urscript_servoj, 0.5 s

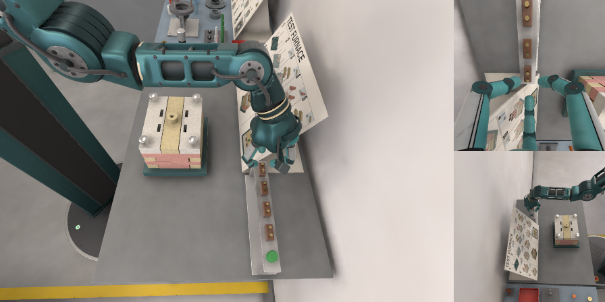R joints -32 31 64 -19 -59 -149, 549 252 147, 0 0 -100, -100 -10 0, 34, tips 0 -25 152, 22 13 152, -22 13 152. Torso joints 814. Base. Camera 608 -37 605, -26 47 -85, 83 56 5
servoj([-0.5514, 0.5355, 1.1104, -0.3374, -1.0240, -2.6023])
rq_move(196)
set_thumb([0.000, -0.025, 0.152])
set_index([0.022, 0.013, 0.152])
set_middle([-0.022, 0.013, 0.152])
set_torso([0.814])
set_base([0.000, 0.000, 0.0000])

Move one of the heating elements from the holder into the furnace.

servoj([-0.5484, 0.5677, 0.9085, -0.3787, -0.8638, -2.5323])
rq_move(205)
set_thumb([0.000, -0.022, 0.152])
set_index([0.019, 0.011, 0.152])
set_middle([-0.019, 0.011, 0.152])
